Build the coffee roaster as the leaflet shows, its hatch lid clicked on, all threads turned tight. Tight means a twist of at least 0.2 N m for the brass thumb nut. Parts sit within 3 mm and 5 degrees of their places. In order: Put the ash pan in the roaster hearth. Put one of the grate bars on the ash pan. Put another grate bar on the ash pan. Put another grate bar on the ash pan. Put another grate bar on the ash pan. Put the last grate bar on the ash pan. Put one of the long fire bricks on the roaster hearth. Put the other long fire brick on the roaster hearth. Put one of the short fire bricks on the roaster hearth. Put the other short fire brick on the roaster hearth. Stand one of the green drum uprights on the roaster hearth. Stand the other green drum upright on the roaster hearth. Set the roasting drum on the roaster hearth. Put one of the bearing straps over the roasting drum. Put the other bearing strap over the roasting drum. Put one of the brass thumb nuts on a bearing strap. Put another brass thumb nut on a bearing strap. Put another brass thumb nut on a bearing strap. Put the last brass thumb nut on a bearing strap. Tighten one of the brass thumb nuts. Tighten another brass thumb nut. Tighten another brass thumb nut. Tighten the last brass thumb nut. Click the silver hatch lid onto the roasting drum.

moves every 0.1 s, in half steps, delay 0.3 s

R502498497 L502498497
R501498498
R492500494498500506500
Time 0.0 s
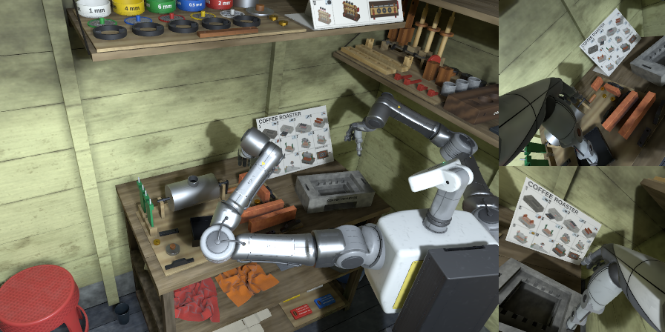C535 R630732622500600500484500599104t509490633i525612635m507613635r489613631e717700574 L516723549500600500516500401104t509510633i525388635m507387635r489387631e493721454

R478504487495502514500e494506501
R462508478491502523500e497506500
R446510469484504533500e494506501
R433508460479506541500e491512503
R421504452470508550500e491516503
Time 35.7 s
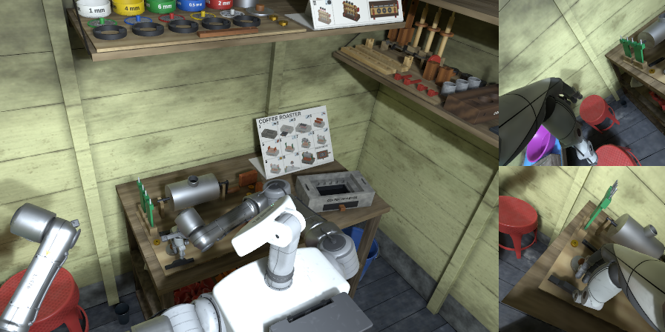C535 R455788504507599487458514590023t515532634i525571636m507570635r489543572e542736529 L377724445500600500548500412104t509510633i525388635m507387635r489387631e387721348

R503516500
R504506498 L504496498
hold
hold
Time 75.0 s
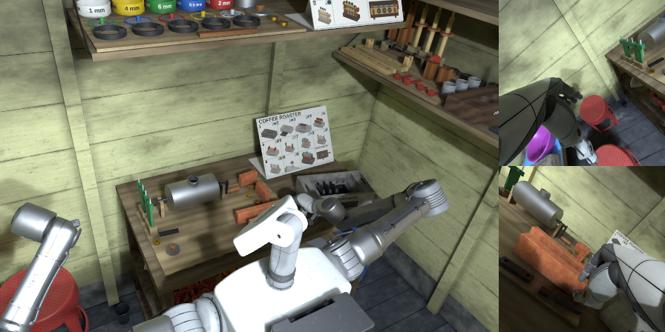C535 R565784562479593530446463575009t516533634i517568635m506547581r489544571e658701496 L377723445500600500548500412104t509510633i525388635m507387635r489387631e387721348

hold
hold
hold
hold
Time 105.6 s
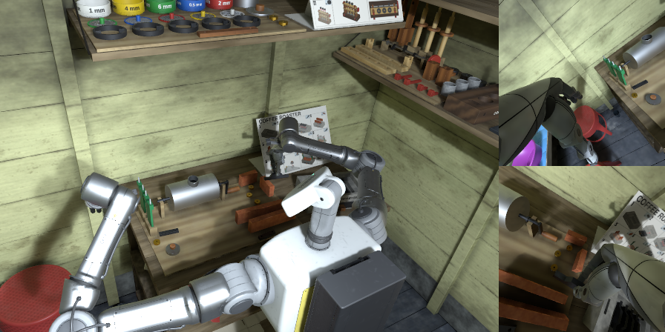C535 R549748595509594466477535591000t517538634i517562635m507547570r489545561e634716568 L405723477500600500548500412104t509510633i525388635m507387635r489387631e416721380

R590422524506546499500t500509497e553424466
R604442529506552499500t500509497e557446464
R613462530508556499500t500509497e557470464
R616482532509558497500t500509497e557486464
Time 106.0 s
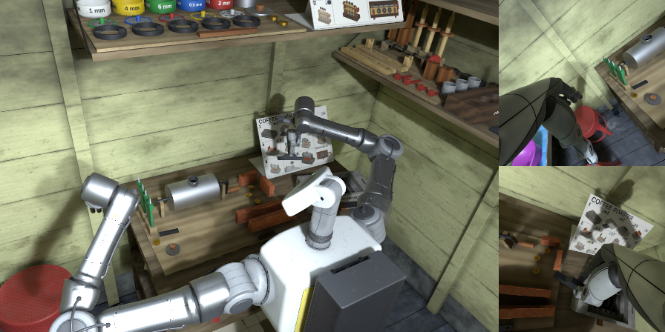C535 R564728600499595468504532595001t517538634i517562635m507548568r489546560e646698562 L405723477500600500548500412104t509510633i525388635m507387635r489387631e416721380

R618498534508560496500t500509497
R618512531506562495500t500509497
R616526530507560493500t500509497
R611536529507558493500t500509497
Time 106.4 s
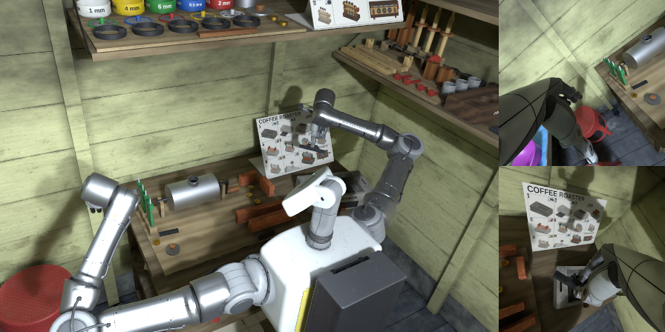C535 R588724607487597477544526586001t517538634i517562635m507548568r489546560e659693553 L405723477500600500548500412104t509510633i525388635m507387635r489387631e416721380

R605550527506556492500t500509497
R598562527504552491500t500509497
R588576525503546492500t500509497
R576590521502540494500t500509497
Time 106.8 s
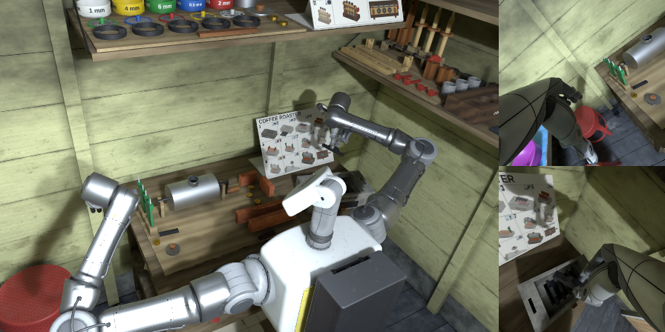C535 R612731614483598488578520559001t517538633i517562635m507548568r489546560e668694547 L405723477500600500548500412104t509510633i525388635m507387635r489387631e416721380

R563600515502532494500t500509497e508522499
R546608510503524495500t500509497
R531608507502518497500t500508498
R519606504501510498500t500508498
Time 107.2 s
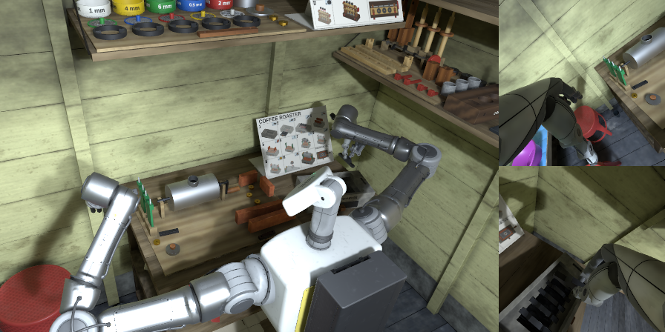C535 R628748619485599494592517535001t517538633i517562635m507548568r489546560e671698545 L405723477500600500548500412104t509510633i525388635m507387635r489387631e416721380

R512592501501504498500t500509498
R504570498501502498500t500510497i502489496
R501542496t500510497
R500516497t500510497
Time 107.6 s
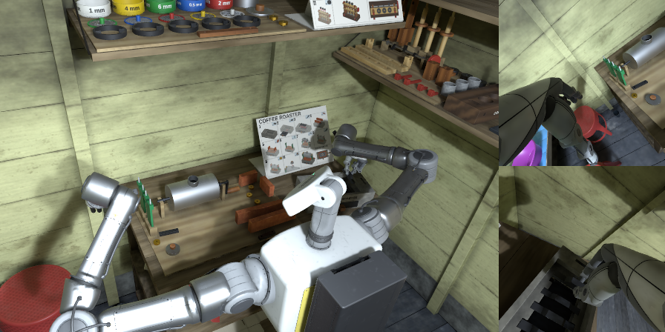C535 R634771621486599496596515524001t516538634i517561635m507548568r489546560e672704546 L405723477500600500548500412104t509510633i525388635m507387635r489387631e416721380

Rt500510497
Rt500510497
Rt500510497
Rt500510497
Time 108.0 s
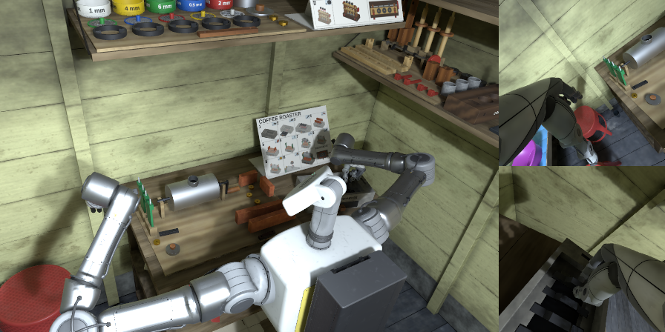C535 R635779621487599497596514523001t516538634i517561635m507548568r489546560e671708547 L405723477500600500548500412104t509510633i525388635m507387635r489387631e416721380

Rt500510497
R498496496t500510497
Rt500510497
Rt500510497
Rt500510497
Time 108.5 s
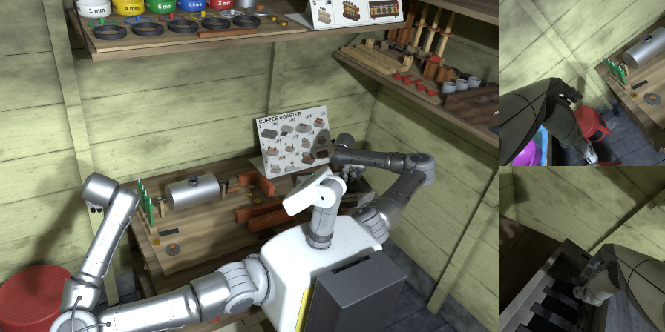C535 R635779621487599497596514523001t516538634i517561635m507548568r489546560e671708547 L405723477500600500548500412104t509510633i525388635m507387635r489387631e416721380

Rt500510497
Rt500510497
R501500498502500497500t500510497
R502504497502500494500t500510497
R502506497503502492500t500510497
R502504497505502493500t500510497
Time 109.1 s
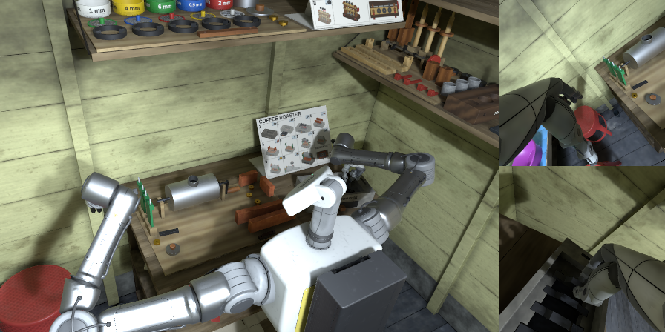C535 R634779621487599497596513524001t516538634i517561635m507548568r489546560e671708547 L405723477500600500548500412104t509510633i525388635m507387635r489387631e416721380

R502504497505500493500t500510497
R502504497503500492500t500510497
R502508497t500510497
R501508498t500510497
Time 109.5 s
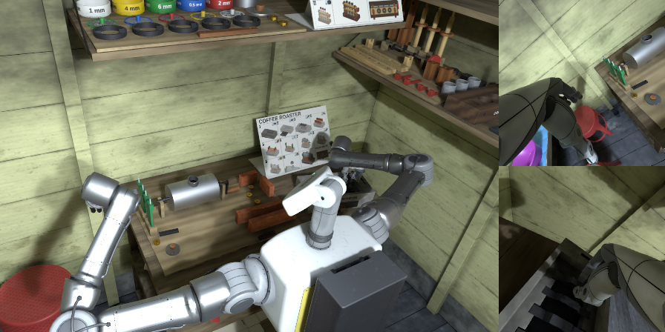C535 R635781621493600500597507523001t516538634i517561635m507548568r489546560e671709548 L405723477500600500548500412104t509510633i525388635m507387635r489387631e416721380

R501508498t500510497
R501508498t500510497
R501508498t500510497
R501508498t500510497
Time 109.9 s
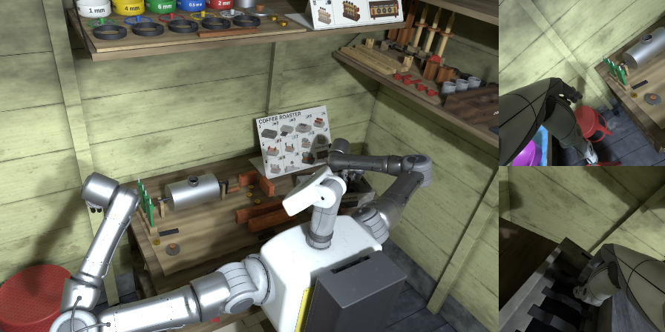C535 R635783621495600500597505523001t516538634i517561635m507548568r489546560e670711548 L405723477500600500548500412104t509510633i525388635m507387635r489387631e416721380

R500508497t500510497
R500508497t500510497
Rt500510497
R501496498t500510497
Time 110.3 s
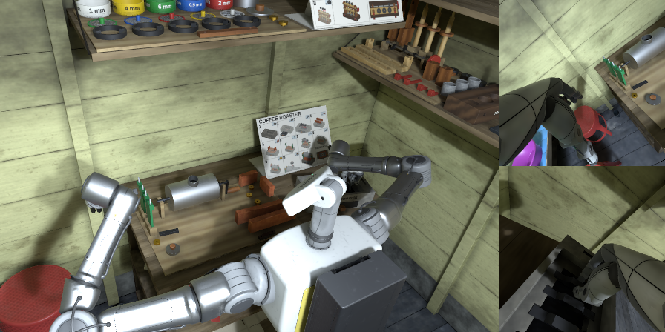C535 R635786621495600500597505523001t516538634i517561635m507548568r489546560e670712549 L405723477500600500548500412104t509510633i525388635m507387635r489387631e416721380

Rt499510497
Rt500510497
Rt500510497
Rt500510497
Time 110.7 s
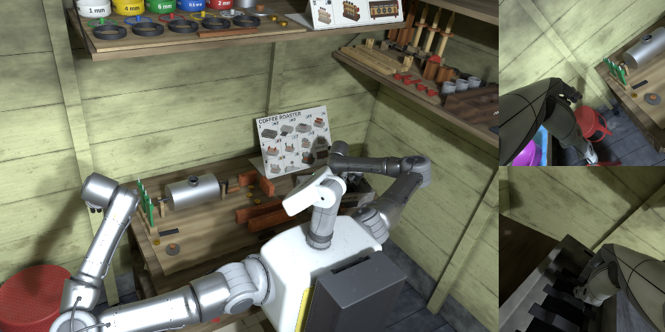C535 R635785620495600500597505523001t516538634i518561635m507548568r489546560e670712549 L405723477500600500548500412104t509510633i525388635m507387635r489387631e416721380

Rt500510497
R501498498t500507498i501493498
Rt500502499i500498499
R501496498t500499500i500501500
R502494497
R501490498i500501500
R501476498t500499500i500501500
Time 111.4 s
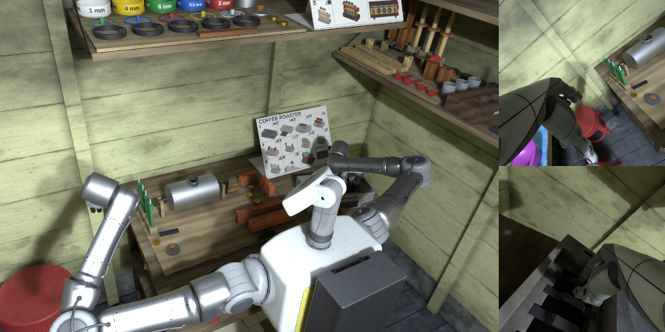C535 R635785621495600500597505523002t516537634i517562635m507548568r489546560e670712549 L405723477500600500548500412104t509510633i525388635m507387635r489387631e416721380

R500460497t500497500i500503500
R501454496i499504500m500500502r500499502
R501458498t500498500r500499505
R500476500m500499507r500497507
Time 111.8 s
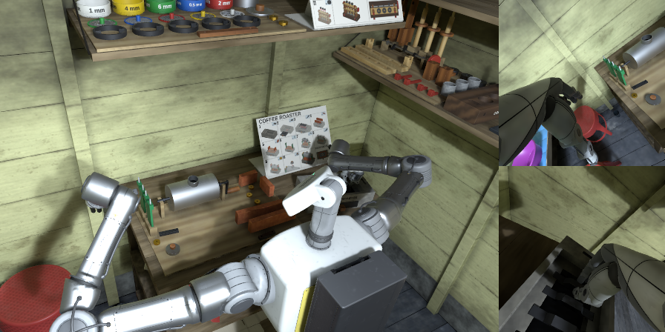C535 R635783621495600500597505523004t516536634i517563635m507548568r489546560e670711548 L405723477500600500548500412104t509510633i525388635m507387635r489387631e416721380

R501492498i500501500m500499505r500498507
Ri500501500m500499508r500499506
hold
Rm499500505
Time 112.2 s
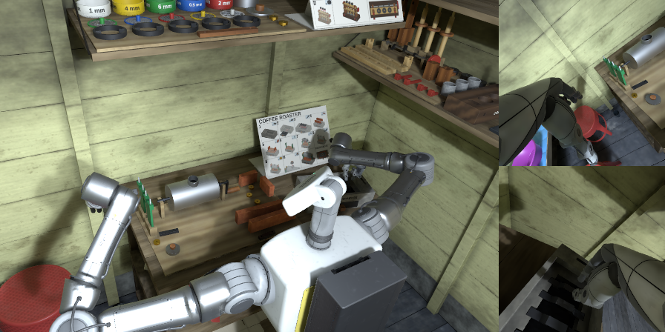C535 R635775620495600500597505523008t516533634i517567635m507548571r489545565e671708547 L405723477500600500548500412104t509510633i525388635m507387635r489387631e416721380

Rt499494502i500508502m499500508r500500501
Rt497481503i499523503m499504525
Rt495468501i505535501m498527547
Rt494465498i507531499m497553549
